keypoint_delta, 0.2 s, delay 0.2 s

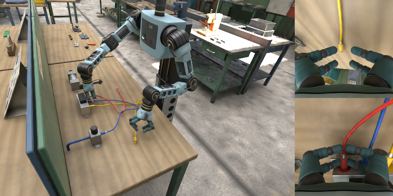R -322 727 922, 3 100 1, 47 0 -88, 2, tips 19 -8 109, 19 10 109, -19 12 108, -19 -12 108. L 15 709 638, -21 91 -35, 97 24 4, 26, tips 19 21 109, 19 -21 109, -19 -21 109, -19 21 109. Base. Camera 757, 5 60 80, 100 -8 0

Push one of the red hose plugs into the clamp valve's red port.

R490498496502499495497499503t500515486i500479479m500480481r500520482 L500500500504502500495499499t500500500i500500500m500499500r500500500
